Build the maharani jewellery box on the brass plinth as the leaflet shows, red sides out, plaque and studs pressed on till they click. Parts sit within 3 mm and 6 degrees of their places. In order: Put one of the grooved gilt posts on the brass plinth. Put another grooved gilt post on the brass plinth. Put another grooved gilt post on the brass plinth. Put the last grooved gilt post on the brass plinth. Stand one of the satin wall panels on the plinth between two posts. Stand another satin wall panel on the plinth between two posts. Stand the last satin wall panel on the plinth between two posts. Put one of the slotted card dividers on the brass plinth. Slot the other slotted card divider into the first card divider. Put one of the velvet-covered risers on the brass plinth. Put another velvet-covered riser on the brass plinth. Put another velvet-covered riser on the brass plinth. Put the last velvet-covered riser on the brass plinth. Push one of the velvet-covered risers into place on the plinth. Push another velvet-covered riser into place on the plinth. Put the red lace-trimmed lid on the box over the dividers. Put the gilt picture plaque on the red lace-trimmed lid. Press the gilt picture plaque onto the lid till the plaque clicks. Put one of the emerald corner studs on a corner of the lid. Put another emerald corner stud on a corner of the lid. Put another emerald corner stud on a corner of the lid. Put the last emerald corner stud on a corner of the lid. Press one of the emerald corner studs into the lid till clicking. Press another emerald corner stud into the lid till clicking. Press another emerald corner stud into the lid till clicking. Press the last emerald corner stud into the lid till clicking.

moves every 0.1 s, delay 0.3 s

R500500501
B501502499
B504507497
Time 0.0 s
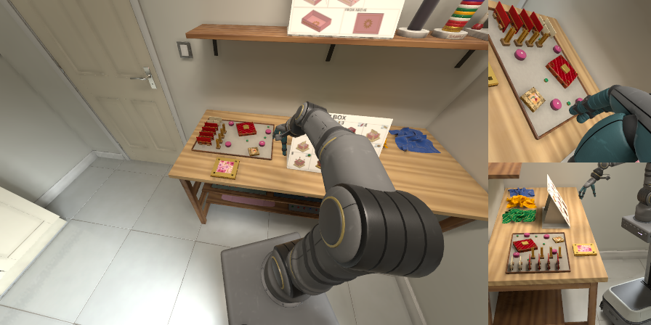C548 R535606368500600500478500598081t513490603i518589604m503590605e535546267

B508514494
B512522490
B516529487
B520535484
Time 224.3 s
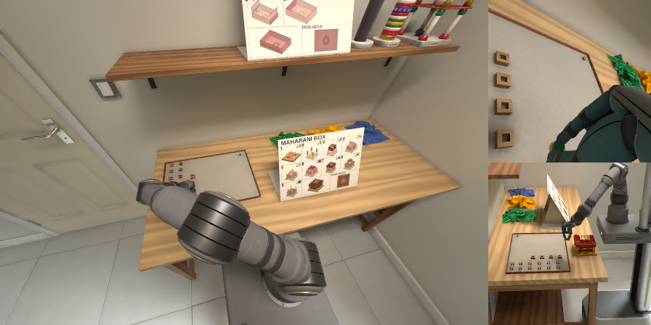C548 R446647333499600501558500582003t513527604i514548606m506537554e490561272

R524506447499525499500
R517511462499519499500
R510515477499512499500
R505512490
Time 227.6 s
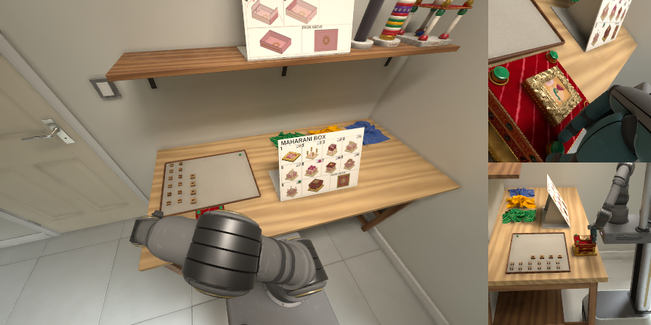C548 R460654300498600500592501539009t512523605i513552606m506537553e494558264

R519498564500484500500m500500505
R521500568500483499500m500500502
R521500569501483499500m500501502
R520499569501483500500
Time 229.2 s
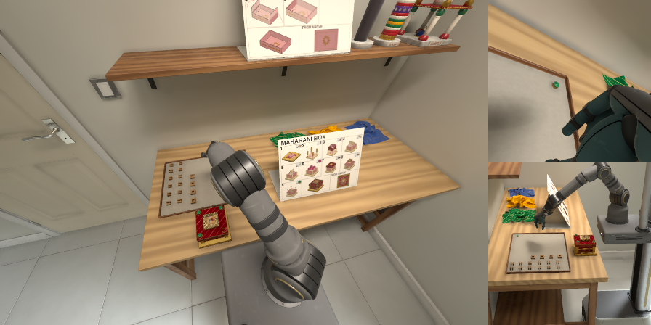C548 R485653386500600499542501591019t512518604i513561606m505537563e498564299

R516524558501486501500
R513521544501489501500
R510518530501493501500
R505511515
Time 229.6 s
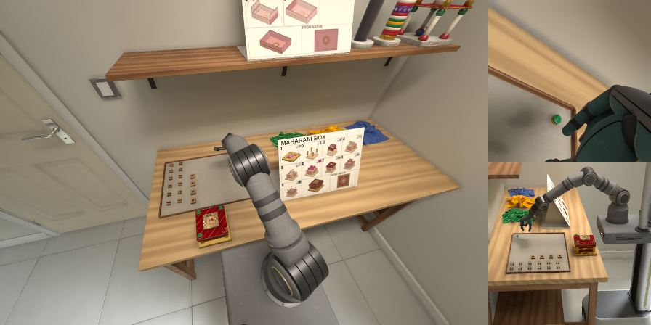C548 R492663412501600499521501598019t512518604i513561606m505537563e508581321

hold
hold
hold
hold
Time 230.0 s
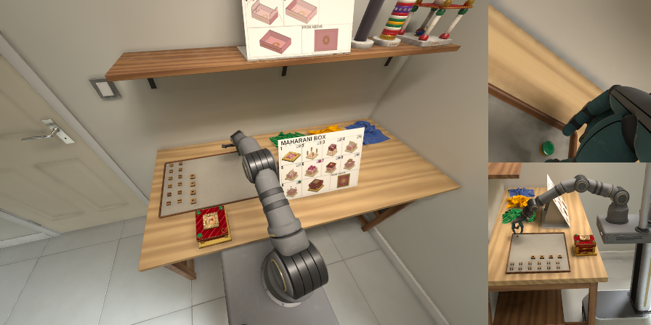C548 R495669422501600500513500599019t512518604i513561606m505537563e512590326

hold
hold
R499500499
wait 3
R501506500500499500500t500503500i500496500
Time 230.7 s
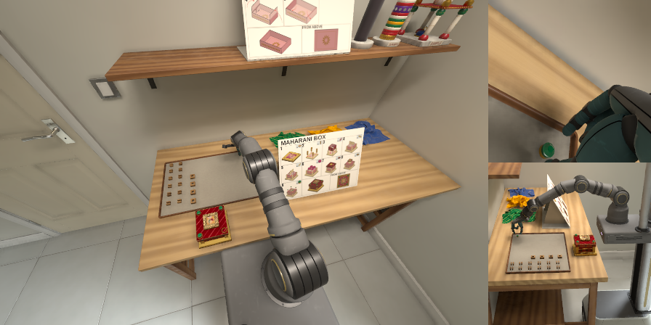C548 R495669422500600500513500599019t512518604i513561606m505537563e512590326

R502511501t500505500i500493500
R502513501t500505500
R501509501500500501500t500505500i500493500
R500505500t500504500i500493500
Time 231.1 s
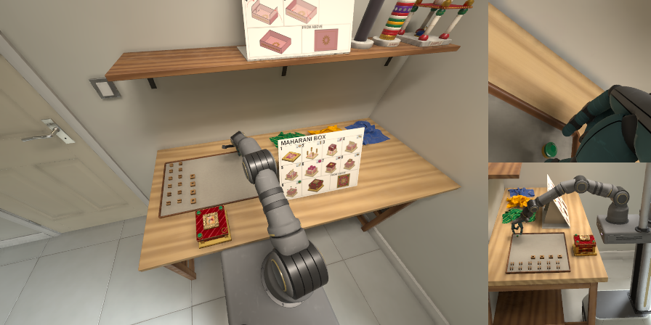C548 R495671422500600500512500599015t512520605i513558606m505537563e512591327

Rt500504500i501493500
Rt500504500i501492499
R500499499i501493499
R500491495500501500500t500504499i501494498m500500499
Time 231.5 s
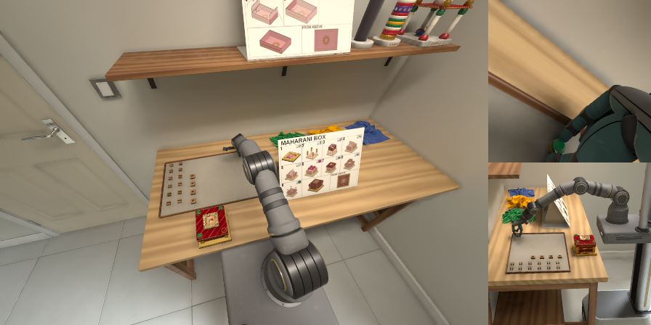C548 R495673423500600500512500599007t513525605i513551606m505537563e512592327

R499482488500503500500t501509497i502491496m500500497
R497474472500507500500t501507498i501493498
R495471454499511500500t501506498i501495498m500500497
R494470441499515500500m500500497
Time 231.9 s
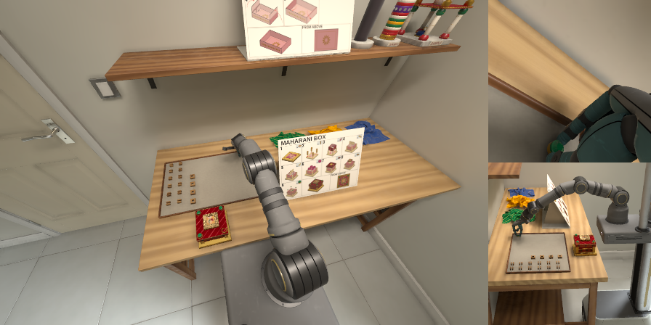C548 R495672421500600500513500599005t512525605i513548606m505537562e512591327

R495470436500517500500t501507498i501493497
R494471434500518500500t501508498i501492498m500500497
R494472434499517500500t501509497i501491497
R494475433499518499500t501510497i502490496m500500498
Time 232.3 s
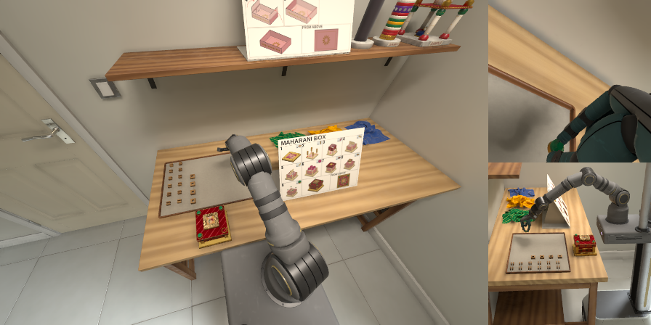C548 R493662405499600500527500596005t513526604i514548606m505537558e505576316

R494479432499518499500t501511497i502489496m500500498
R493485430499518499500m500500498
R493491429499518500500m500500498
R493495429499519500500m500501498
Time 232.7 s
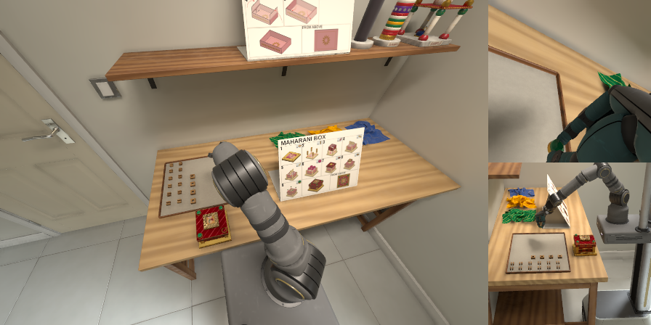C548 R490652381499600501547500588004t513526604i514547605m505537556e498562296

R493498429499519500500
R493499429499519499500
R493500428499519499500
R493500428499519499500
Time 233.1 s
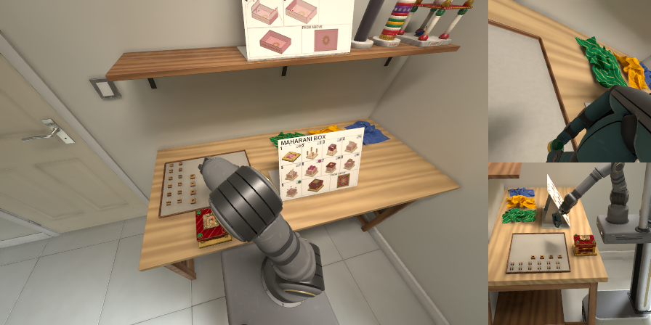C548 R487649352499600501568500573004t513526604i514548606m505538553e502553277

R493500429499519500500
R493501432499518500500
R494502437499517500500
R495507452499513499500
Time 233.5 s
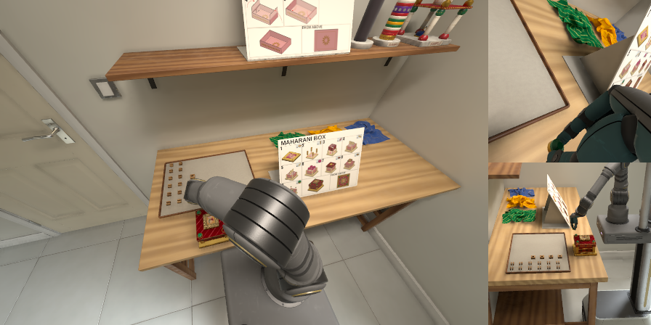C548 R484649325499600501583500555004t513526604i514548606m505538553e508550270

R497510468499508499500
R499509485499504499500
R500504494t501507498i501492497
Rt501505499i500495499m500499501
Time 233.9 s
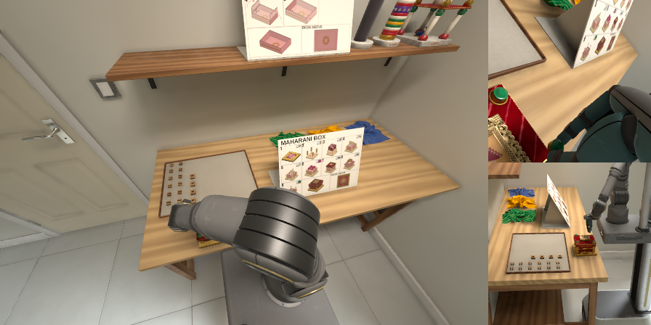C548 R482651307500600501591500540004t513526604i514548606m505538553e509550266

Rm500499502
R500500501
Ri501494498m500500502
R502502501500500501500
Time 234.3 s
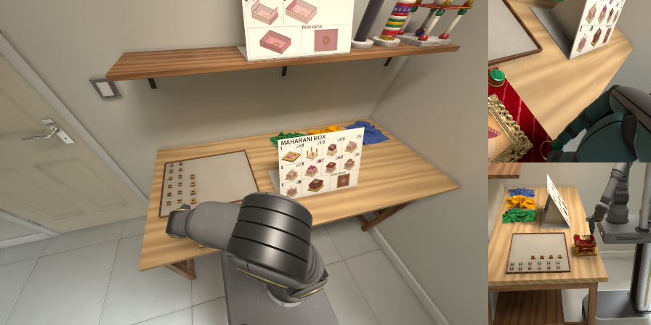C548 R482652305500600500592500539005t513526604i513548606m505538554e508550266

R503503501
R503504502
R502504502
R501504501
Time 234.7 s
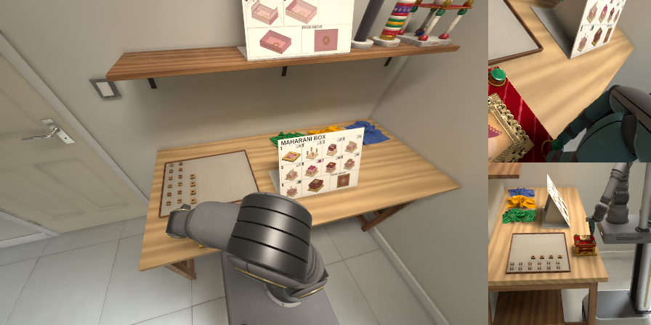C548 R482653305499600500592501539005t513526604i513548606m505538556e508550266

R501504500
R500503501
R500502501
hold
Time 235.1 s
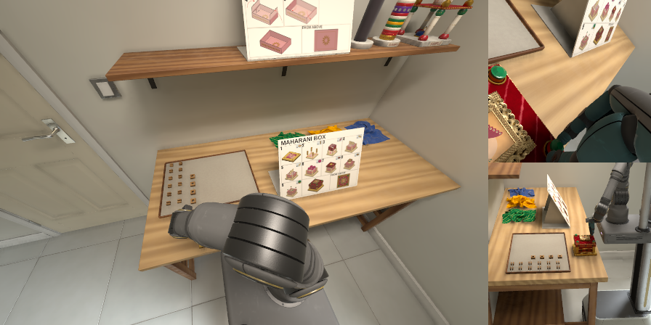C548 R482654305499600500592501539005t513526604i513548606m505538556e507551266

hold
R501501501t500504499i500496499
Rt500501500i500499500
Rt500499500i500501500
R501500501t500499500i500501500
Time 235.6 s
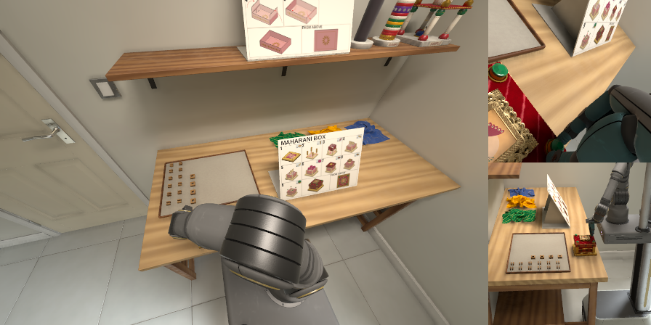C548 R482655305499600500592501539005t513526604i513548606m505538556e506551266

Rt500498500i500502500
R501498501t500498500i499503500
R501494501t500494500i499508500m500500501
R501489501t500494500i499510499m500499503
R501486501t500496500m500499504
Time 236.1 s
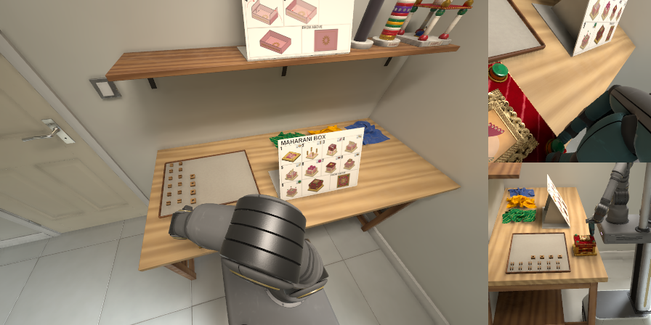C548 R482655305499600500592501539008t513523605i513550606m505538556e506551266

R500486501t500500499i500504500m500499504
R500490500t500501500
Rm500500502
Rm500500502
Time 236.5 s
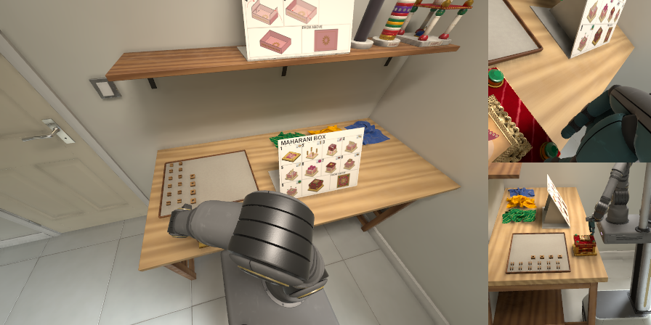C548 R482652305499600500592501539017t513518605i512558605m505537558e509550266

R501500501
hold
hold
hold
R501499501
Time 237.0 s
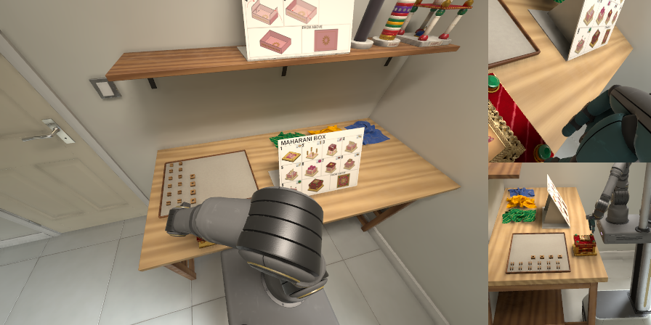C548 R482650305499600500592501539016t513519605i512560606m505536562e511549267

R501499502
hold
hold
R501500501
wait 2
R489498498t500505500i500493500
R475496494
R458497490t500505500i501492500
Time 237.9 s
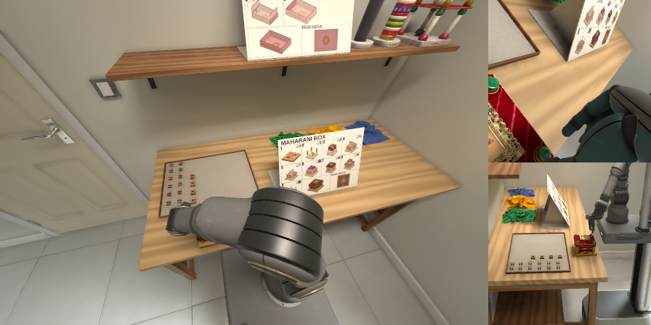C548 R482649305499600500592501539016t513519605i512560606m505536562e511549267

R450499488500500499500t500505500i501492500
R453501489t500505500i501492500
R464502492t500505500i501492499
R481502496t500505500i501493499
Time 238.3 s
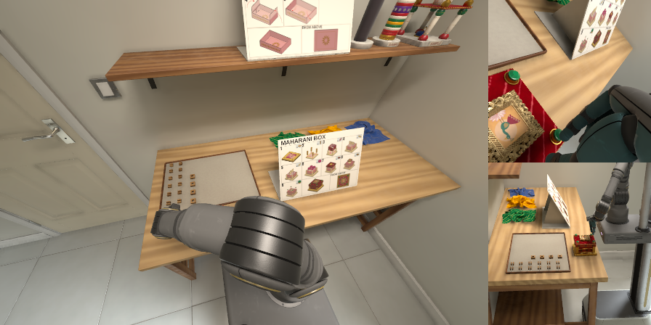C548 R472649303499600501592500539008t513524605i513552606m505536562e506551265

R493501499t500505500
Rt500505500
Rt500505500
Rt500503499i500498499
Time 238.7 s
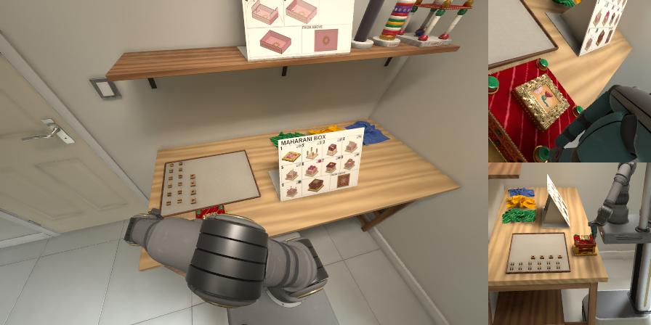C548 R460649300500600500592499539000t513531605i514543606m505536562e496557262

Rt500506498i501493498m500500499
Rt500505498i501494498m500500498
R501500501m500500497
R500504501
R500509502499500500500m500500498
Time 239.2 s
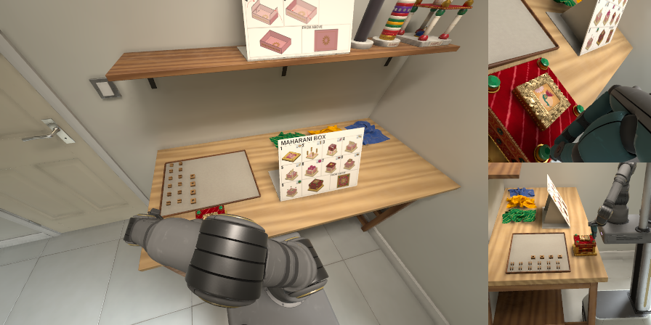C548 R460649300500600500592500539000t513533605i514542605m505536561e496557262

R500512502m500500498
R501512502t500504499i500496499
R501511501
R501511500t500505498i501494498
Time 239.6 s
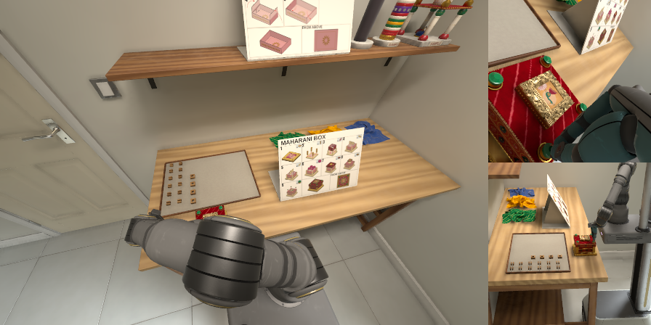C548 R460652300500600500592500539000t513533605i514542605m505536559e495558262

R500511500t501508497i501492497
R500511500m500501499
hold
R499509500
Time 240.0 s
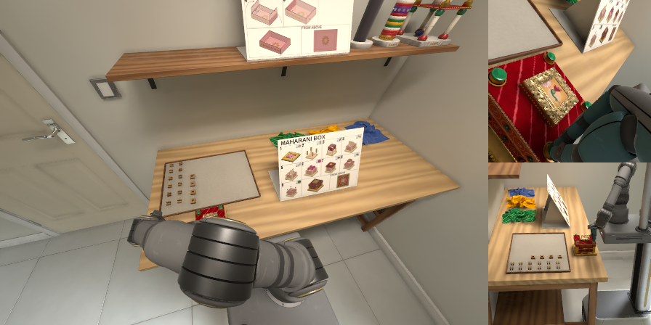C548 R459654300500600500592500539000t512532605i514541605m505536558e492559263

R499504500
R499498500
R500492500
R500488503
R499486512i501494498
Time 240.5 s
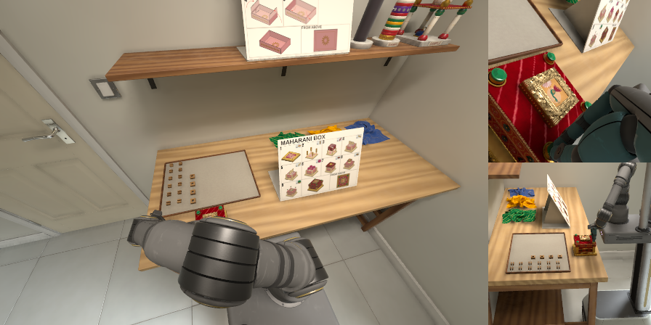C548 R459653300500600500592500539000t512532604i514541605m505537557e493559262

R496489525t501510497i501493497m500500499
R492494540t501511497i501491497m500500498
R489498550t502512496i502490496m500500498
R490501547m500500498
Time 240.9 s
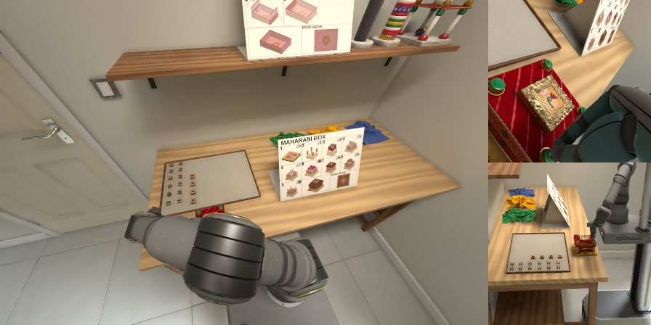C548 R459649304500600500592500539000t512533604i514541605m505537557e494558264

R493502537t501507498i501496498m500500499
R496502521t501503500i499500500m500500502
R499501509i499501500m500499504
Rt501503499m500499505
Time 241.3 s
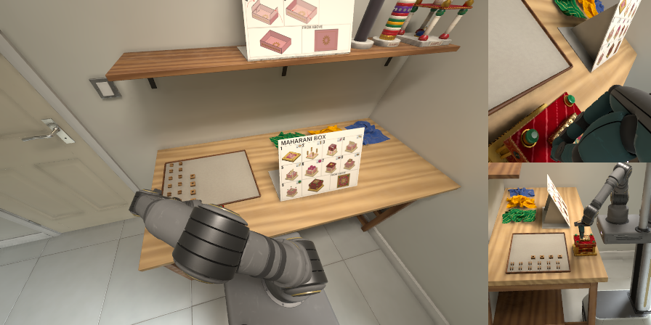C548 R455649318500600499592500539000t512533604i516540605m505537554e489561268

Rt500504498
Rt500502499i500501500m500500503
Rt500503499i500501500
Rt501504499i500499500
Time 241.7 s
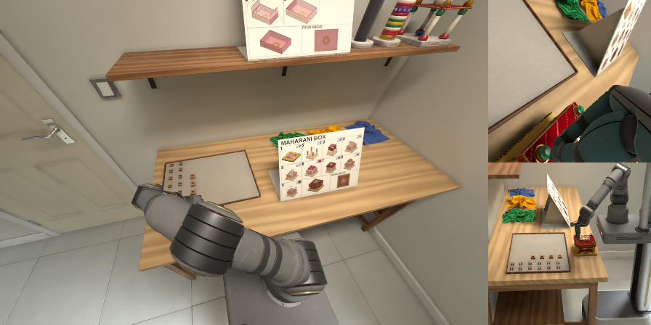C548 R455649322500600499592500539000t512532605i515541605m505536559e487563270

R501502501501500500500
R500507501t501505499
R500511501t501506498i501497499m500500499
R500513500m500500498
R501512500
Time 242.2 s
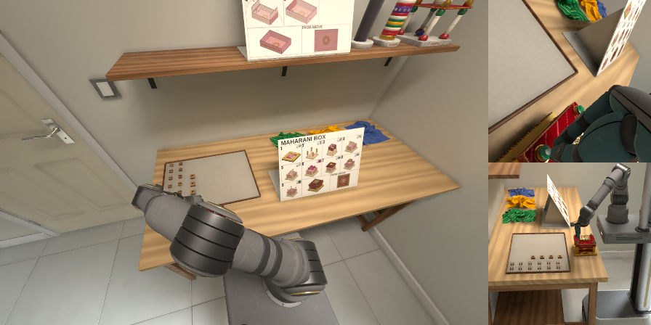C548 R455650322500600500592500539000t512533605i515542605m505536561e487564270

R501511500m500500498
R500511500t501508497i501491496
R500513500m500500498
hold
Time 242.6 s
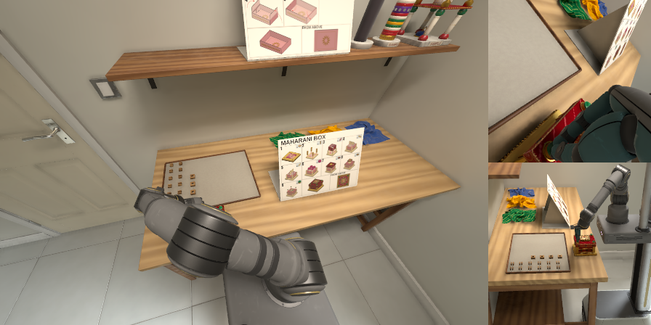C548 R454653322500600501592499539000t512534604i515542605m505536559e485565270

R500512501t501509498
R499507500
R499501500
R499495500
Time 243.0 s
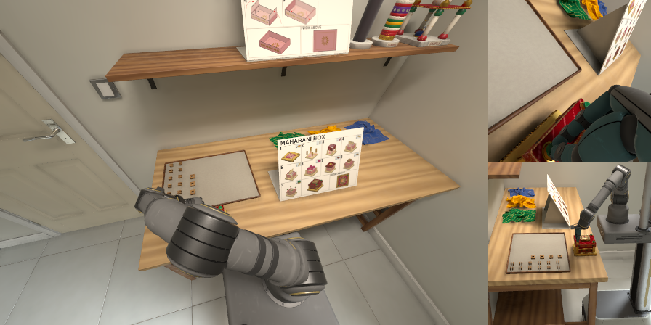C548 R454654323500600501592499539000t512533604i516541605m506536557e484565271

R500489501i500490496
R508487503t501508497i499493497
R519487505t502510497i500492497m500501499
R535492509t502511496i501491496m500501498
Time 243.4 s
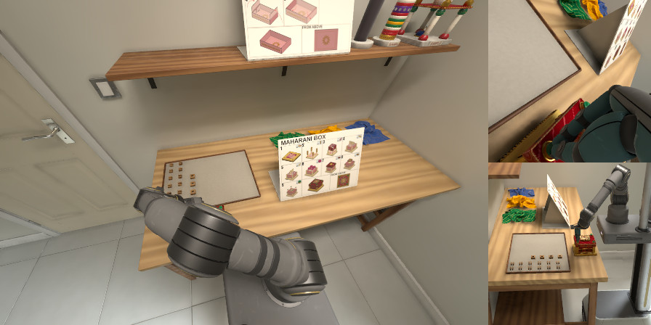C548 R454652322500600501592500539000t512534605i516541605m506536557e486564270

R549496512t502512496i501489496
R551500512i501488495m500500498
R542502510m500500498
R527503507i502489496
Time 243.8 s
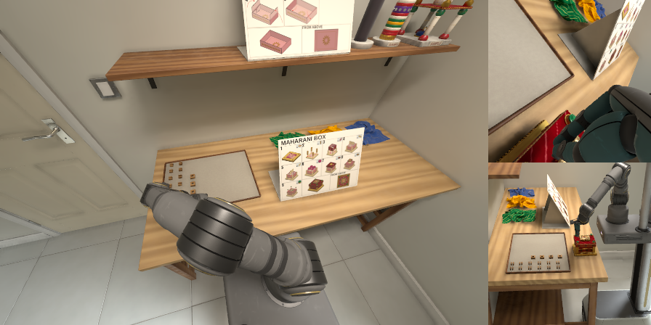C548 R462649324500600501592500539000t511535604i515542605m506537556e490560270

Rt503505499i500496499
Rt502504499i500497499m500500501
Rt502502499i500499500m500500503
Rt502502499m500499505
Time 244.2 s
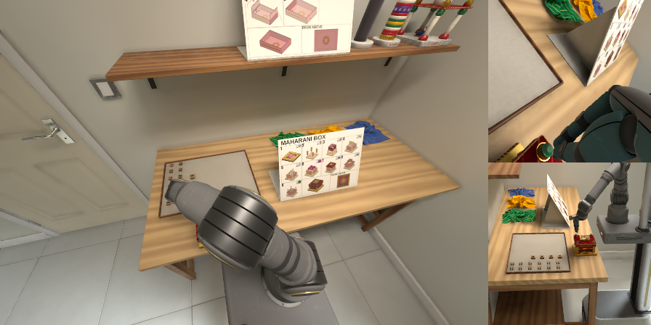C548 R476649327500600500592500539000t510535605i514542605m506537554e499555271

Rt502503498i501498499
Rt502505498i501497499
R501502501
R501506501499500500500t501504499i500500499
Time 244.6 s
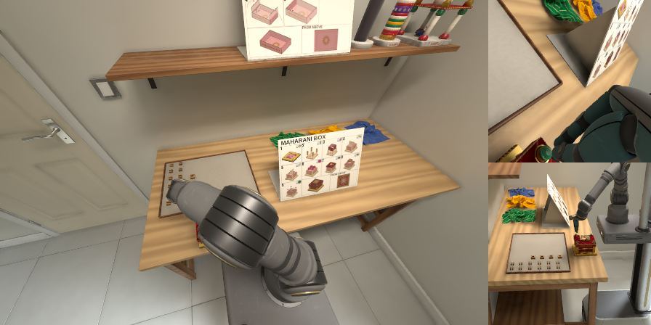C548 R477649327500600501592500539000t511533605i514542605m506537557e499555271

R501510501e492505498
R501512500t501503499m500500501
R501512500t501503499i500501500
R501511500m500500501
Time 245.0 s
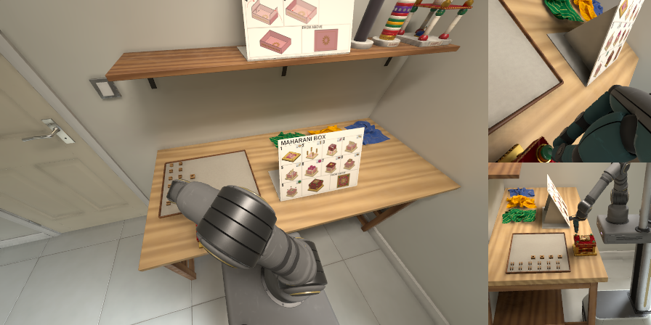C548 R477651327500600500592500539000t511533604i515541605m506536559e497556271

R500511501t502509497i502493497
R500511500m500500499
R499511501i500494497m500500498
R498510501
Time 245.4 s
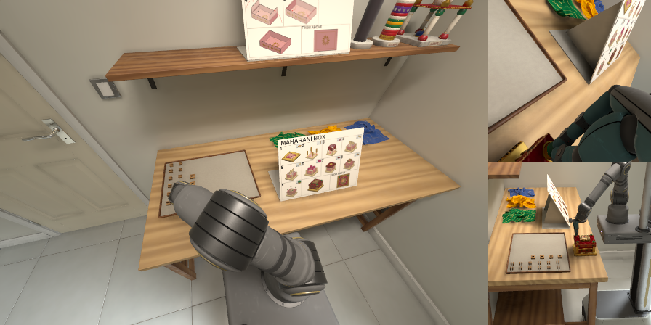C548 R477654327500600500592500539000t511532604i515540604m505536559e495557271

R498506501t502511497m500500498
R499500499
R499495499
R500489500
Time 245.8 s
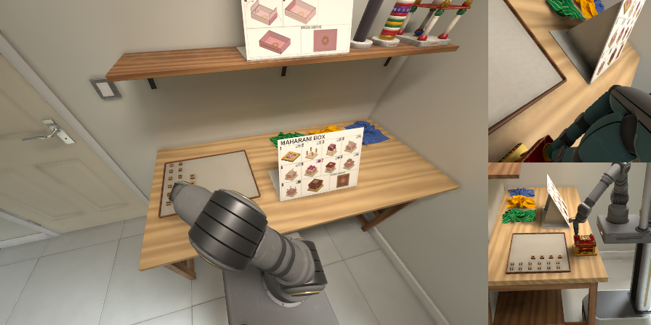C548 R477654328500600500592500539000t509531604i515538604m506536558e495557271

R502486495t503507499i500501500
R505487484m500500501
R509492468m500500502
R512496454t503504499i499503501m500500503
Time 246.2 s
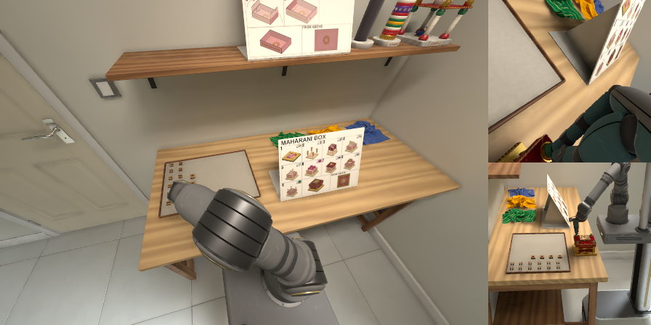C548 R477651327500600500592500539000t509532605i515537604m506536557e497556271

R513500451m500500503
R511503459500500500500m500500503
R508503473t503508498i501496499
R504502487t503506499i501497499m500500499
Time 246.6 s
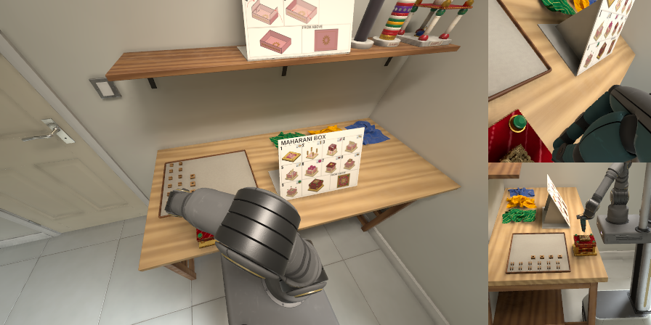C548 R480648315500600500592500539000t510533605i514541605m506536559e505552268

hold
hold
Rt502505498m500500499
Rm500500499
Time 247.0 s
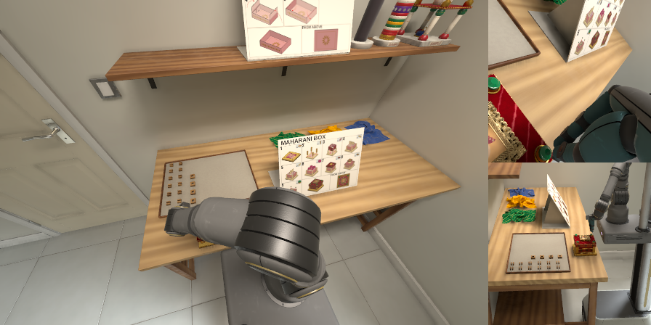C548 R482649305500600500592500539000t510534605i515542605m506536560e510549267

hold
R501501501m500500499
R500505501
R500509501m500500499
R500511501
R501511501500501500500t502504499i501497499
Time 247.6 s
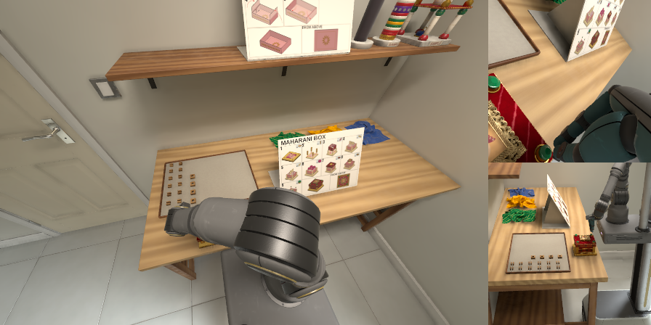C548 R482650305500600500592500539000t510534604i515542605m506536559e510549267

R501511501
R501511501t502506498i501492497
R500511501t503508497i501492496
R499512501m500501499
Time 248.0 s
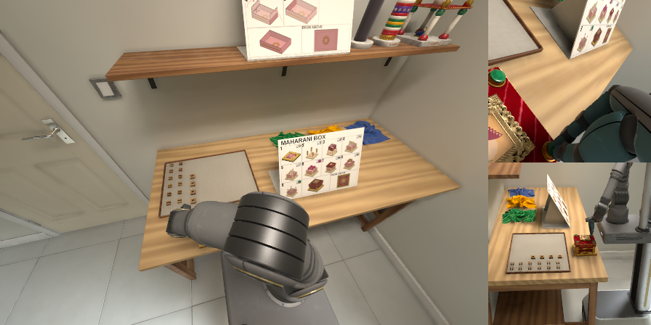C548 R482653305500600500592500539000t510534604i515542605m506536558e507550266

R498511501t503510497
R498509501i500493497
R498504501
R498498501
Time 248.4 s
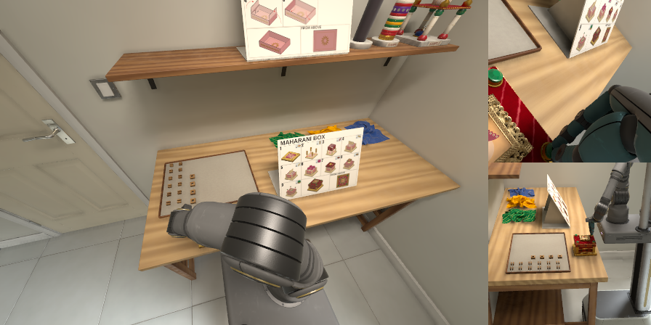C548 R482654306500600501592499538000t510532605i516540604m506537557e506551267

R499492501
R499487501500499500500
R498482501500496500500t503510498i500494498m500500499
R495481501500491500500t504511497i501493497
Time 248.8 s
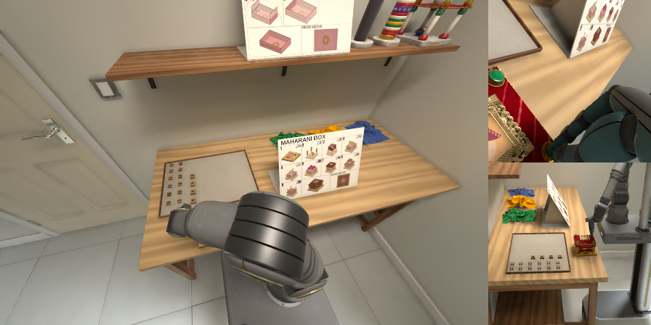C548 R482652305500600500592500538000t510534604i515540604m506537557e508550266

R490483501500485500500t504511497i501491497m500500498
R486486501500479500500i501491497m500500498
R484487500500476500500t504511496i500491496m500500498
R483488500500475500500t503504499i499497499m500500499
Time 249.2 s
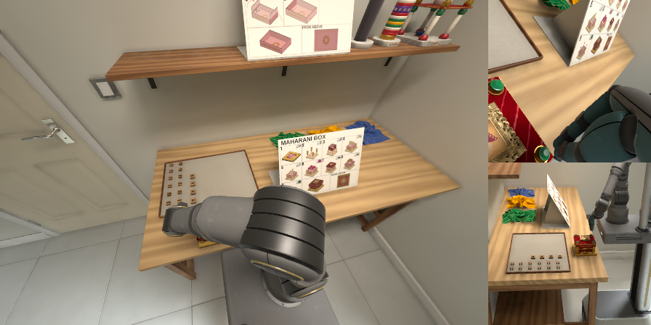C548 R480646305500600500588500547000t509536604i516540605m506537556e513548267

R484488501500475500500t504501500i499503501m500499503
R483488501500475500500t504501500i500504501m500499505
R484488501500475500500m500500506
R484489501500476500500t503504499i501499500
